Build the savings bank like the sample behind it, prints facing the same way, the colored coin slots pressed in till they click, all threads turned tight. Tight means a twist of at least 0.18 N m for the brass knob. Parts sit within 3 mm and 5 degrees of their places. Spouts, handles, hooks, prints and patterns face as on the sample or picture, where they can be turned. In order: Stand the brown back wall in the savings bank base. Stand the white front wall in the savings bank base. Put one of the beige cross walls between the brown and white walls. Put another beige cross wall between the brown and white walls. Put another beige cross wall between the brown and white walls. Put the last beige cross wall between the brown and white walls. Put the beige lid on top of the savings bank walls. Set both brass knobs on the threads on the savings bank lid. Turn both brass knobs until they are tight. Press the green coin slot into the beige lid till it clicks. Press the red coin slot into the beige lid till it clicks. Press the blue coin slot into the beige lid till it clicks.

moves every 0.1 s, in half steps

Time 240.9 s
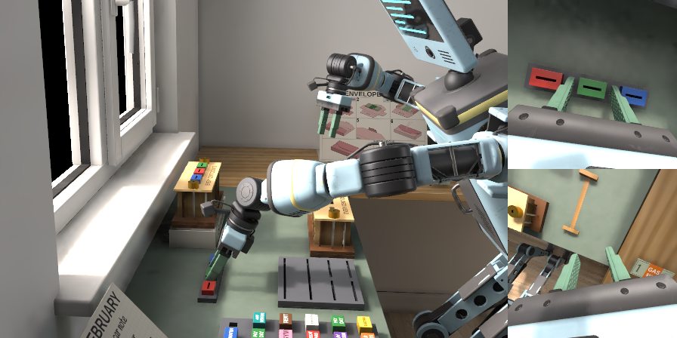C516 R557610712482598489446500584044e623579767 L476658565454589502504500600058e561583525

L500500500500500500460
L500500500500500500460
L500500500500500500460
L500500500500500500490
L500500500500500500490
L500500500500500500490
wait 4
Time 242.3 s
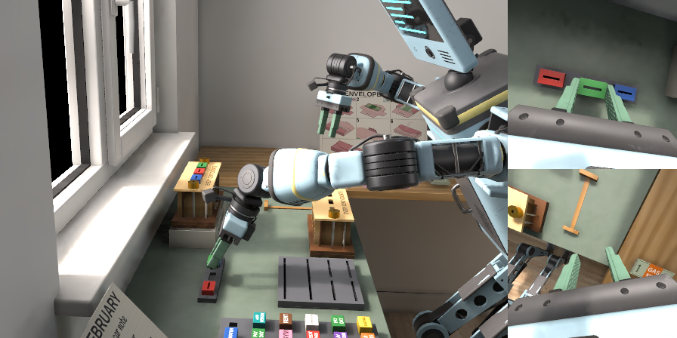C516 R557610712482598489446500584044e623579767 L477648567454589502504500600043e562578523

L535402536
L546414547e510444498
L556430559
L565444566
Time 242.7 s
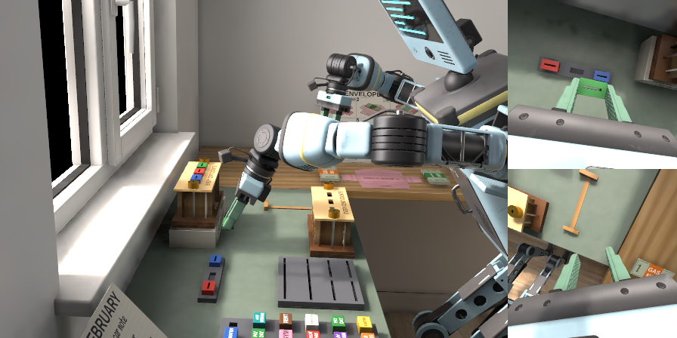C516 R557610712483598489446500584044e623579767 L486629577454589502504500600043e565567522

L572462573
L575480578
L575492580
L575496582e488476541
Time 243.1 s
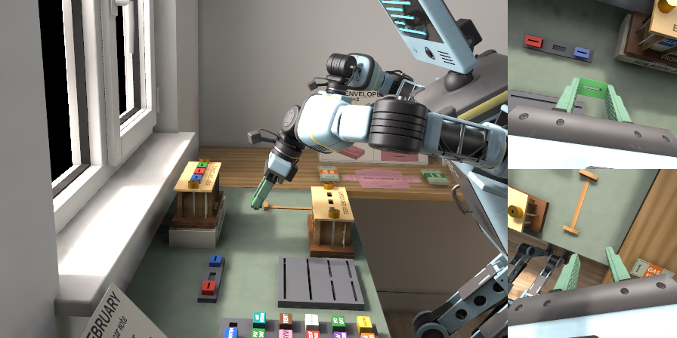C516 R557610712482598489446500584044e623579767 L502623593454589502504500600043e564561526

L577498580e487476547
L577500580e486478553
L577502580
L577500580
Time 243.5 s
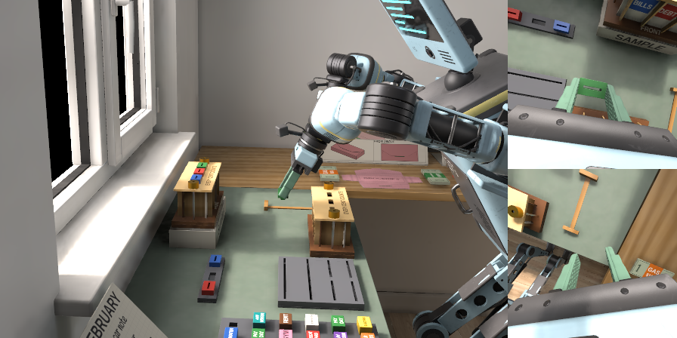C516 R557610712482598489446500584044e623579767 L519623611454589502504500600043e561556538

L577502580
L575502580
L577504582e492490584
L577508580e497490590
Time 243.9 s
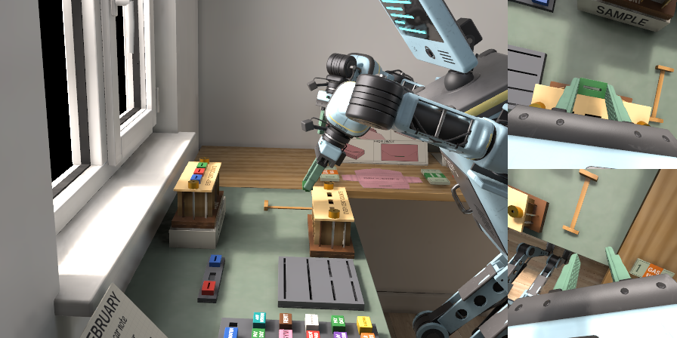C516 R557610712482598489446500584044e623579767 L536624629454589502504500600043e558554554

L573512578e499496587
L566516571e502504583
L549524552
L530526531
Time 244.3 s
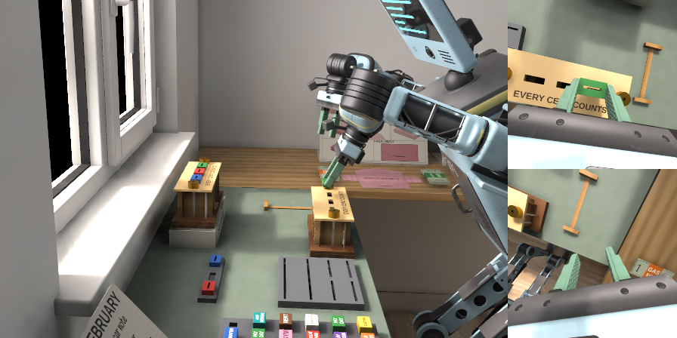C516 R557610712482598489446500584044e623579767 L550627644454589502504500600043e559555572

L510516512
L502506502
hold
L500500500
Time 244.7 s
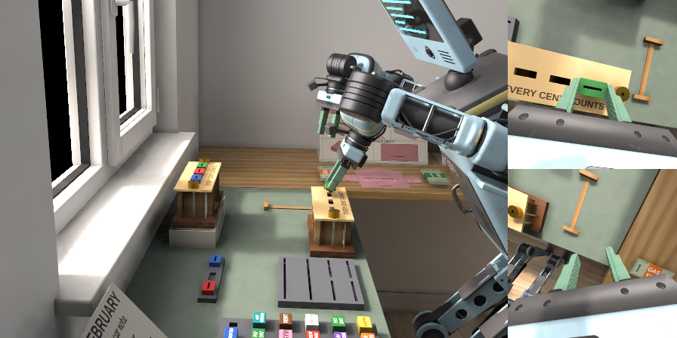C516 R557610712482598489446500584044e623579767 L551629646454589502504500600043e559556574

hold
L500506502
L499514504500502498500
L499516504
L498514502
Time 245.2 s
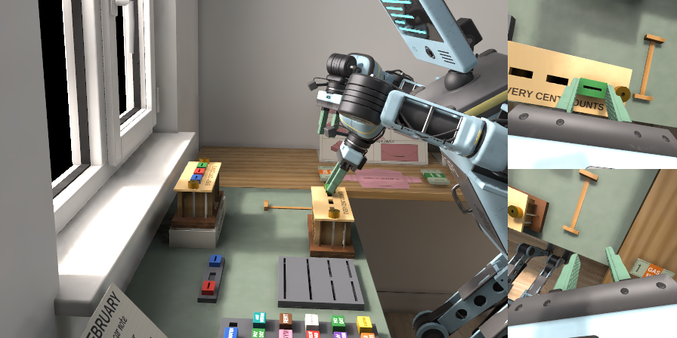C516 R557610712482598489446500584044e623579767 L551632646455589503505500600043e558558574

L498514500
L500512500
L500508500
hold
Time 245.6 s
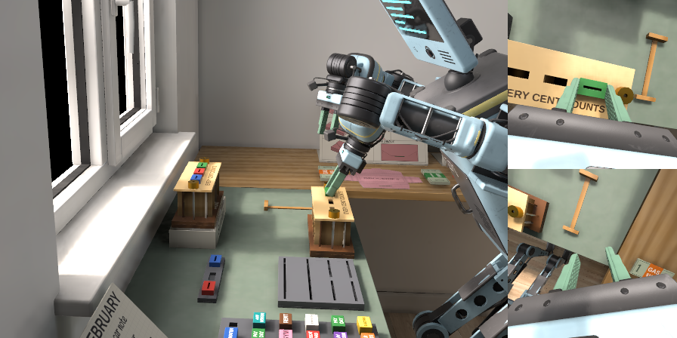C516 R557610712482598489446500584044e623579767 L551634646455589503505500600043e558559575

hold
L500510500
L500518500
L500524500
L500530500
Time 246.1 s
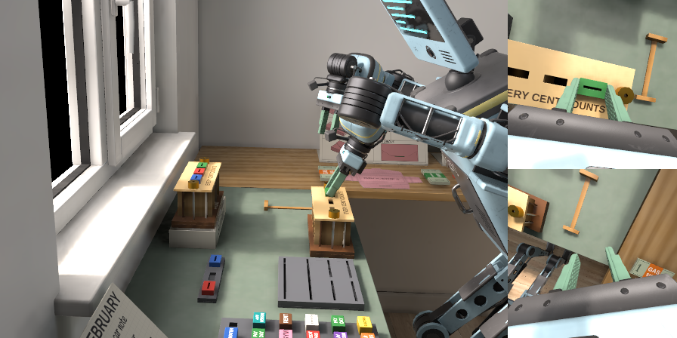C516 R558610712482598489446500584044e623579767 L551634646454589503505500600043e558560575

L500530502
L500528502
L500522502
L500512502
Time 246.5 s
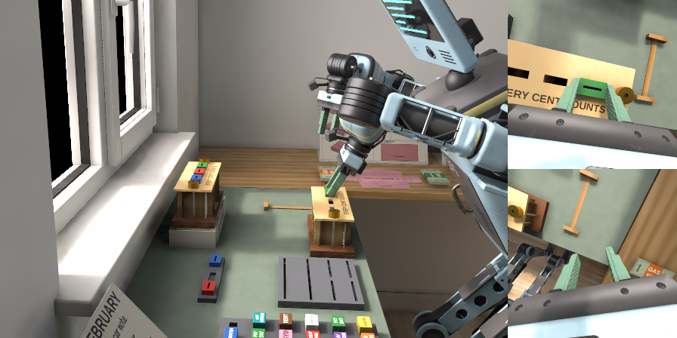C516 R558610712482598489446500584044e623579767 L551634646454589503505500600043e558560575

L500504502
L500496502
L500494502
hold
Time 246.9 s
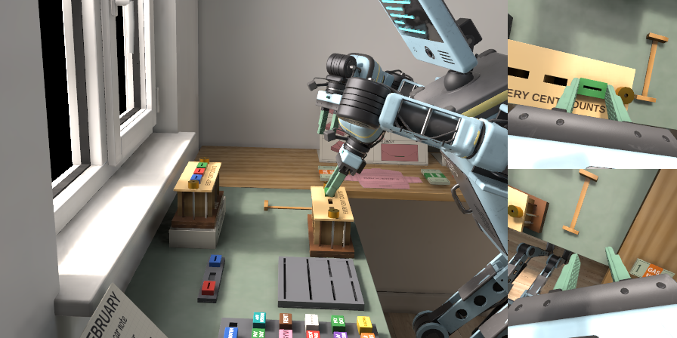C516 R557610712482598489447500584044e623579767 L551634646455589503505500600043e558560575

hold
L502498500
L502500500500500500510
hold
L500500500
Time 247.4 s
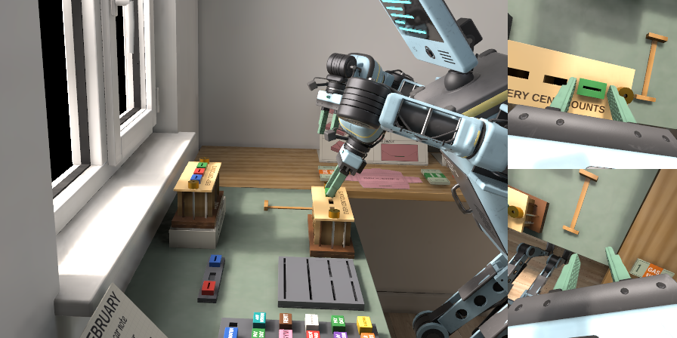C516 R557610712482598489446500584044e623579767 L551634646455589503505500600053e558560575

hold
L500498500e502490498
L499482496
L494466489
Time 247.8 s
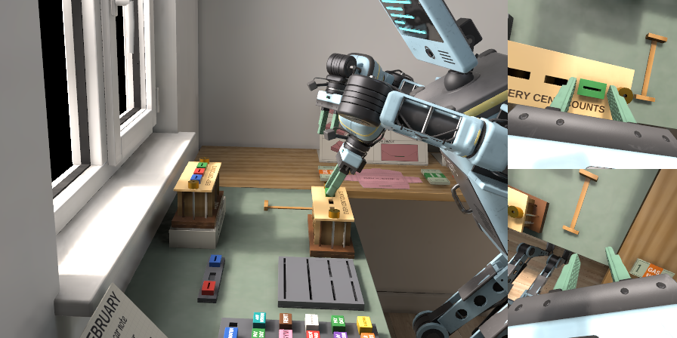C516 R557610712482598489446500584044e623579767 L551632646455589503505500600053e558558575

L478466472
L463474452
L445482433
L435486420
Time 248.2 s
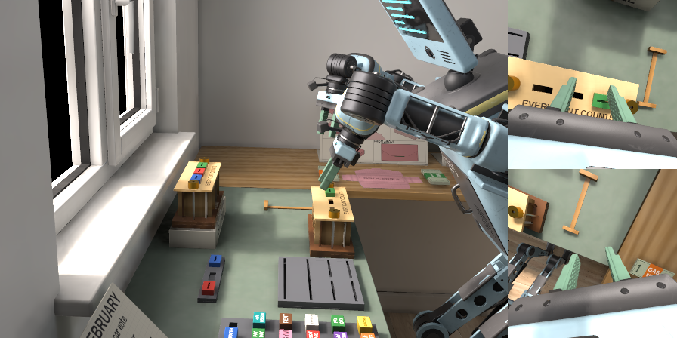C516 R557610712482598489446500584044e623579767 L545627639455589503505500600053e558555562

L432492413e506498404
L434496413500500500505e512500409
L432496413e515506413
L430498413e516512418
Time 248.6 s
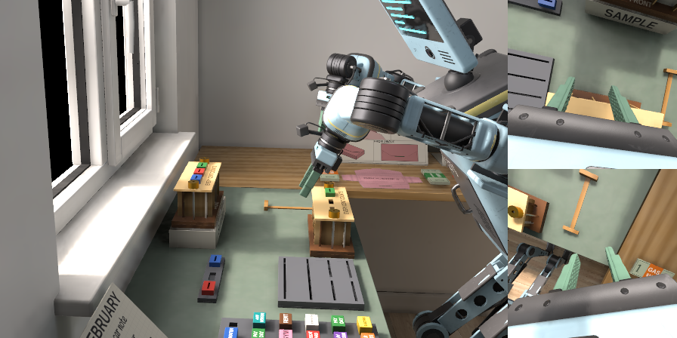C516 R557610712482598489446500584044e623579767 L530625620455589503505499600058e560556542

L432500415e519510428
L432502415
L432500413
L432500413
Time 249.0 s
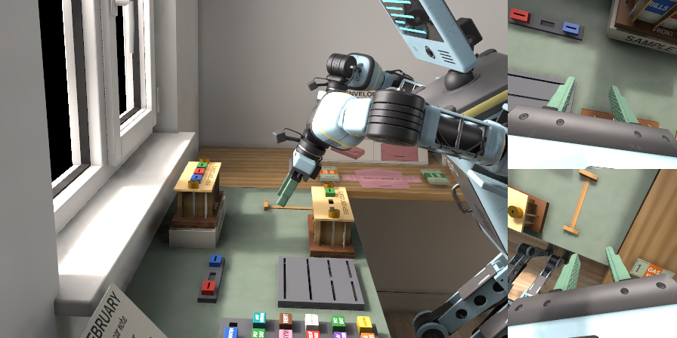C516 R557610712482598489446500584044e623579767 L514625598455589503505499600058e564559527

L432500413
L432500413
L432502415e517512466
L432504415e514510474
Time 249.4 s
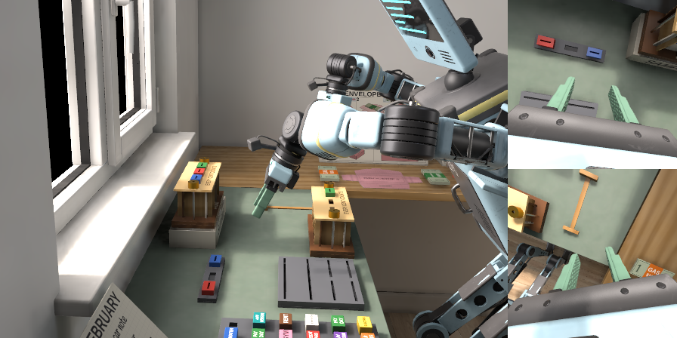C516 R557610712482598489446500584044e623579767 L501625582455589503505499600058e568563517

L432508415
L433520417
L435534420
L440548426500502502500
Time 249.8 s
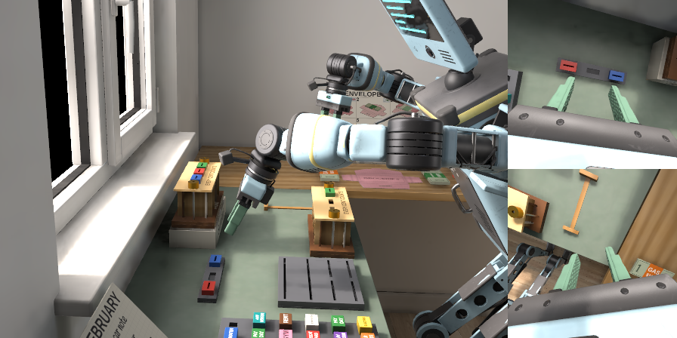C516 R557610712482598489446500584044e623579767 L484630561455589503505499600058e569568514

L449568438
L461578450
L474572468
L486554486e490522511
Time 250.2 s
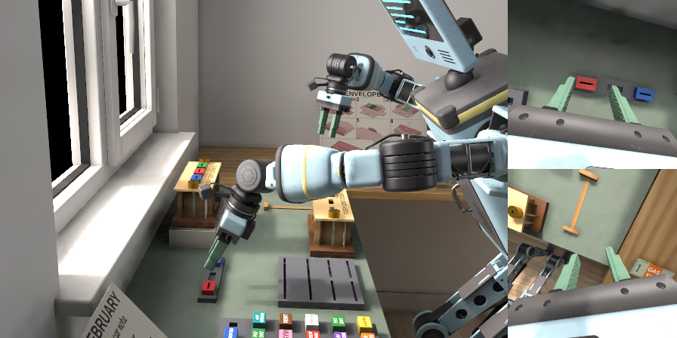C516 R557610712482598489446500584044e623579767 L476645549455589503506500600058e567578515

L494530497
L498508500
hold
hold
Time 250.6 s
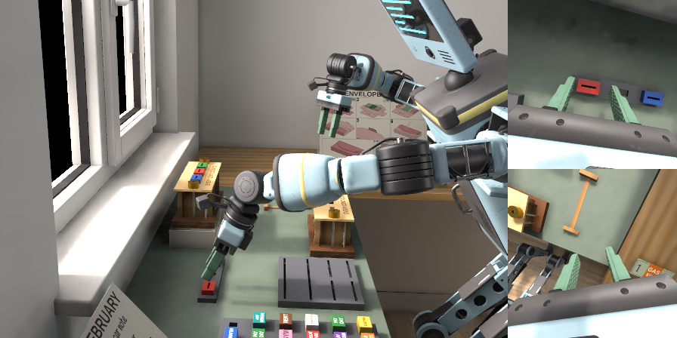C516 R557610712482598489446500584044e623579767 L475649549454589503506500600058e567579516

L500518498500498500500
L500538498
L500546498500496500500
L501540496
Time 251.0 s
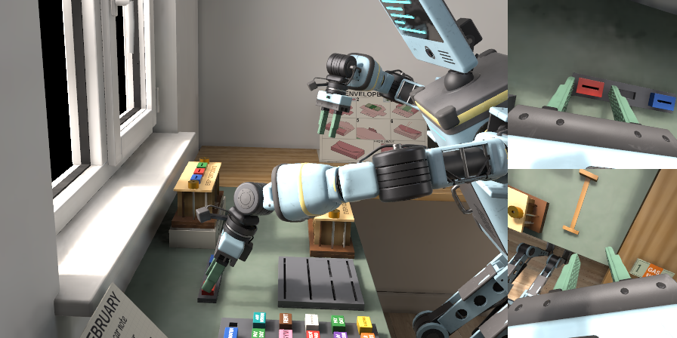C516 R557610712482598489446500584044e623579767 L475656548454589502504500600058e566582516

L501524496
hold
hold
L500500500500500500460
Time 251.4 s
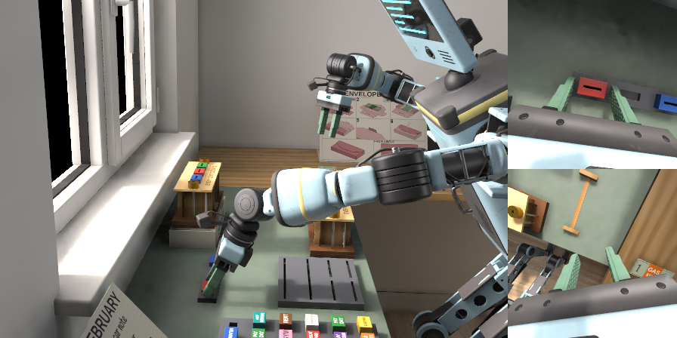C516 R557610712482598489446500584044e623579767 L475658548454589502504500600055e566583517

L500500500500500500460
L500500500500500500460
L500500500500500500490
L500500500500500500490
L500500500500500500490
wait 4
L502478502
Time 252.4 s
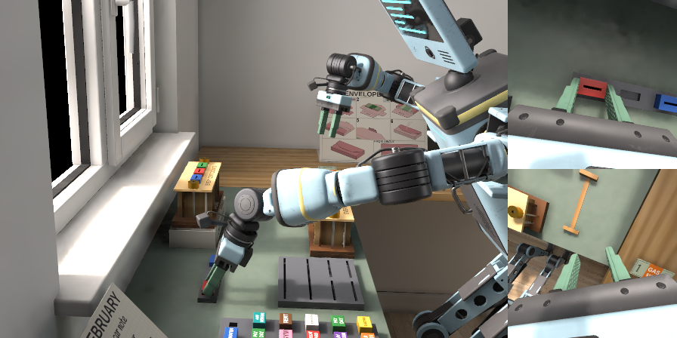C516 R557610712482598489446500584044e623579767 L475658548454589502504500600043e566583517

L503454505
L510426512
L519412519
L530406531e512446488
